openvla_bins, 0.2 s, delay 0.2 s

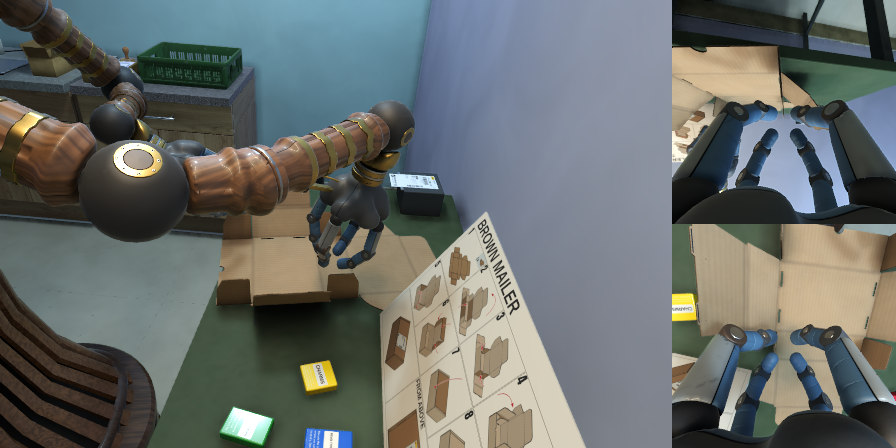R -8 58 887, -34 78 53, 49 -33 81, 34, tips 0 -27 179, 26 0 179, 0 26 179, -26 0 179. L -244 -60 1036, 74 50 46, -56 7 82, 33, tips 0 27 179, 26 0 179, 0 -26 179, -26 0 179. Base. Camera 1453, 6 -83 -55

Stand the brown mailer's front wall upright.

129 129 128 127 129 128 44 128 128 128 128 128 128 128 128 128 128 128 128 128 128 128 128 128 128 45 128 128 128 128 128 128 128 128 128 128 128 128 128 128 128
